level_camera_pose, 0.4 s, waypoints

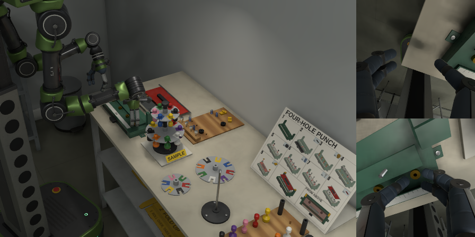R -179 1182 1612, -1 100 -3, 24 -3 -97, 20, tips 0 -19 145, 12 19 147, -12 16 145. L -392 1164 1892, -17 98 -7, 75 8 -66, 64, tips 0 41 146, 12 -40 147, -12 -40 146. Base. Camera 2038, 1 58 81, 100 -2 0
R455796653499600497524497403020t500500500i500500500m500500500 L402791723483598493575508434064t500500500i500500500m500500500 B500500500

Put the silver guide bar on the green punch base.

R456788653500600495523495403022t500499500i500500499m500503501 L402789722489599501564508424065
